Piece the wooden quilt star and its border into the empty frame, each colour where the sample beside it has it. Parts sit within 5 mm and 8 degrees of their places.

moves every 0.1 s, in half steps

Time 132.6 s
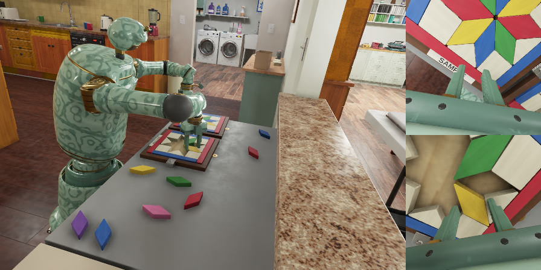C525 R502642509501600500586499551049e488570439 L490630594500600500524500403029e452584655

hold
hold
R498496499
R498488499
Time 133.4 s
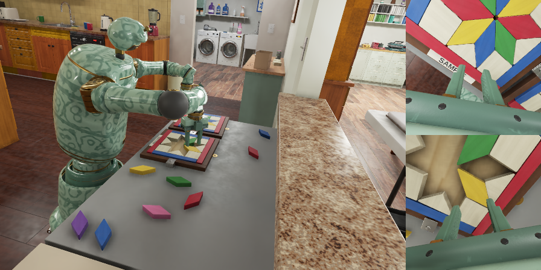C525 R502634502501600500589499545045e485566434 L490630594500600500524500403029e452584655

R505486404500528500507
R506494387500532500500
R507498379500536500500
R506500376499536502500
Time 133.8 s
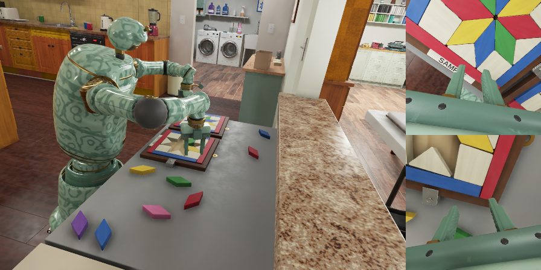C525 R504633477501600501598498521052e472566415 L490630594500600500524500403029e452584655

R506500376497536501500
R506500376498536499500
R506500376498536499500
R506500376499536502500
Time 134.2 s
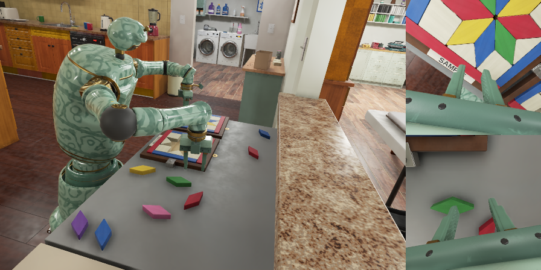C525 R506633450501600501600499493052e454569401 L490630594500600500524500403029e452584655

R507504379499532502500
R507512390498524499500
R505518410498518499500
R503522438497510501500
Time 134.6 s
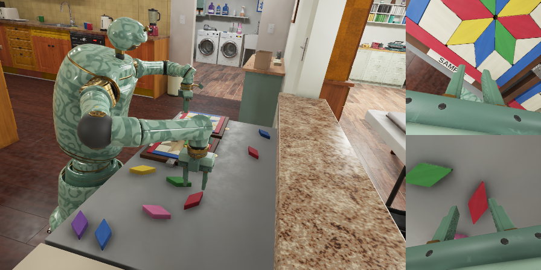C525 R507636428501600501597499476052e442573395 L490630594500600500524500403029e452584655

R502518466
R502512486
R500506496
hold
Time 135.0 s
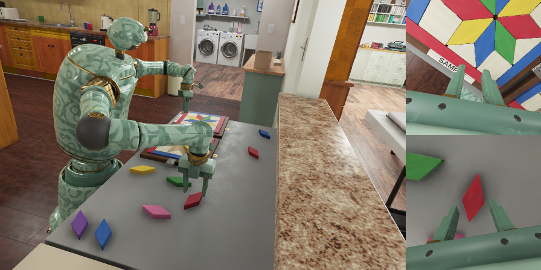C525 R507639425501600500597499476052e441574395 L490630594500600500524500403029e452584655

hold
hold
R499510502
R499522502501502498500
R500526500
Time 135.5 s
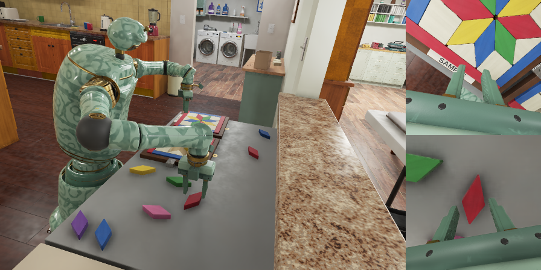C525 R507641425501600500597499476052e441574395 L490630594500600500524500403029e452584655

R500524500500500500500
R500518500e505498502
R500508500500500500460e502496501
R497500501500500500460e500498500
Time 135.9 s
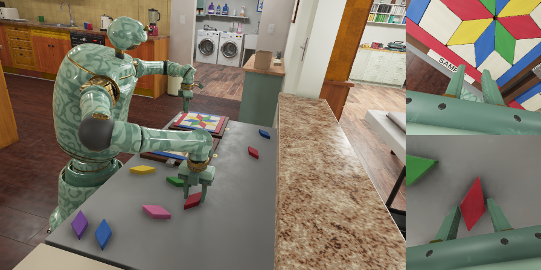C525 R508645425501600500597499476040e442574396 L490630594500600500524500403029e452584655

R498500499500500500460e500500500
Re498500499
R498498499
R499490502
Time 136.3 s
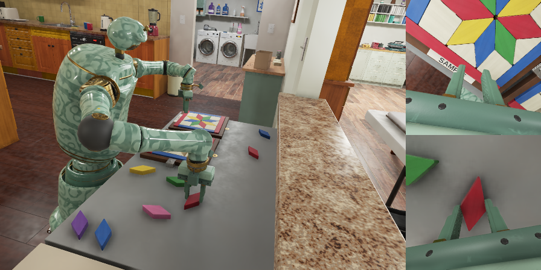C525 R508645425501600500597499476039e442574396 L490630594500600500524500403029e452584655

R499478502
R499454502
R498432505500498500500
R494434524500494500500
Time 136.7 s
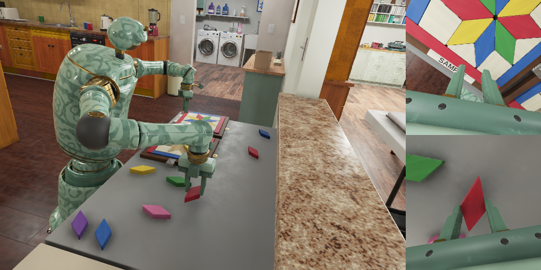C525 R507638425501600500597499476039e441573395 L490630594500600500524500403029e452584655

R491448544499490502500
R487472573499484502500
R483490599497478501500e544480519
R477496617497472503500e558476528
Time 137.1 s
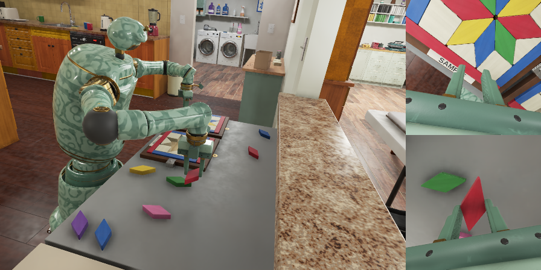C525 R505629441501600498599499488039e447569398 L490630594500600500524500403029e452584655

R476498625497470503500e569478537
R477500627499472502500e579482550
R477498632499472502500e585480561
R476500629497470501500
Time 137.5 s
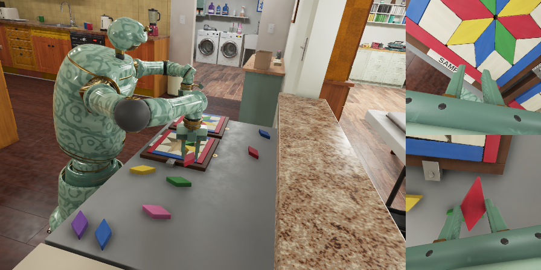C525 R500629469500600495600501510039e464564408 L490630594500600500524500403029e452584655

R475500631497470501500
R476500629499470502500
R479498628500470500500
R477500632500470500500
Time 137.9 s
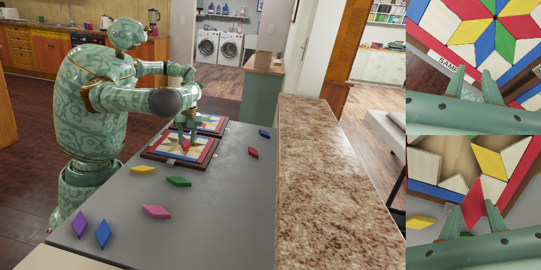C525 R494629497500600492595502532039e482562430 L490630594500600500524500403029e452584655

R475502631498472499500
R478510619498478499500
R480520605500482500500
R485530579502488501500
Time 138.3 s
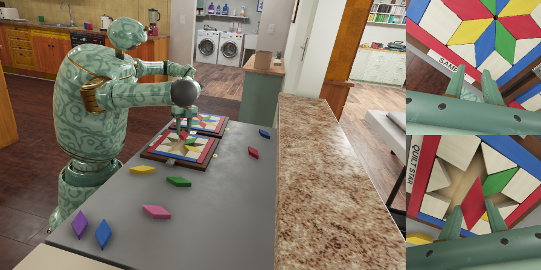C525 R489631523502599490587503549039e492562457 L490630594500600500524500403029e452584655

R491534551
R498524525
R499512508
R499504502
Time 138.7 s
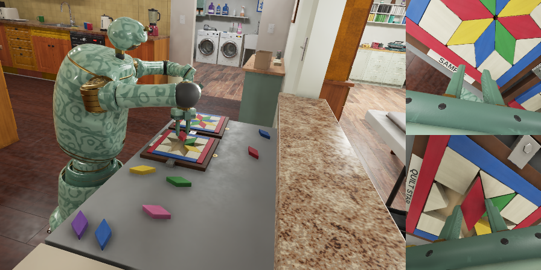C525 R488637530501600491586503550039e494566464 L490630594500600500524500403029e452584655

R500502500500498500500
R500500500
hold
hold
R498504499
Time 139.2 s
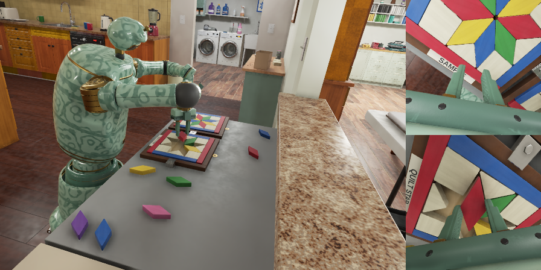C525 R488637530501600491586503551039e494566464 L490630594500600500524500403029e452584655

R500508500501500498500
R499508502
R498504505
R500502511
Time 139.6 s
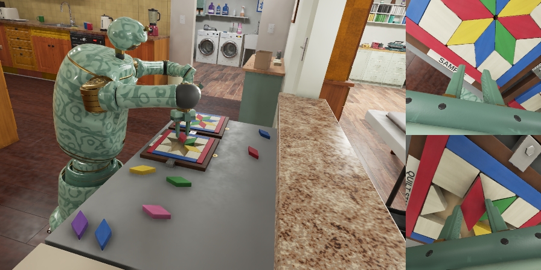C525 R488639531502600492586502551039e494567464 L490630594500600500524500403029e452584655

R500502511
R499502506
hold
R500502500
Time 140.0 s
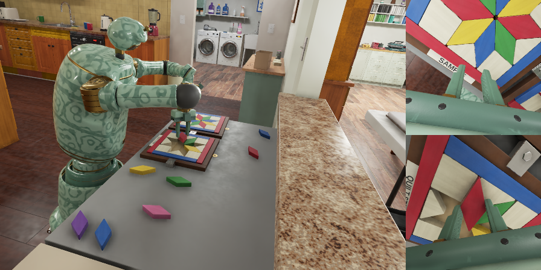C525 R488639532502600491586503551039e494568466 L490630594500600500524500403029e452584655

R500506500504500500500
R498508499508500501500
R499508497508500501500
R499508497508500501500
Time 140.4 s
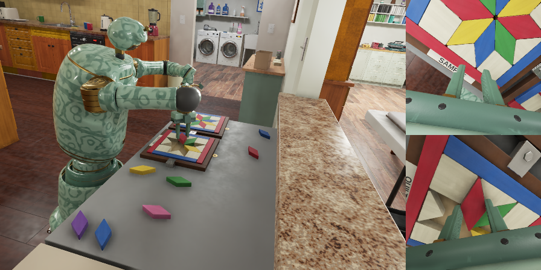C525 R489641532501600496586501551039e494570463 L490630594500600500524500403029e452584655

R498508499508500501500
R499506497506500501500
hold
hold
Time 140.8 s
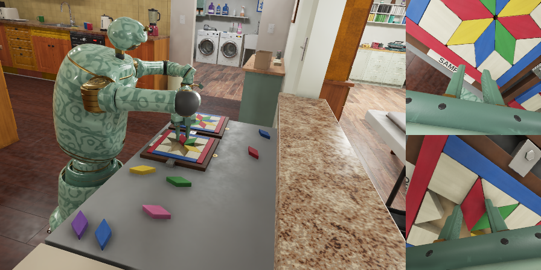C525 R488642532501600501586499551039e494572460 L490630594500600500524500403029e452584655

hold
R500500500500500500510
R500500500500500500506
hold
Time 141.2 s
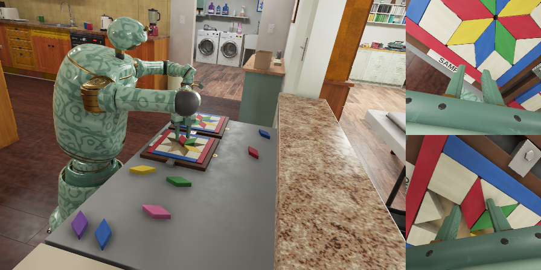C525 R489642532501600500586499551045e494572460 L490630594500600500524500403029e452584655

hold
R498498499
R497490501
R497480501
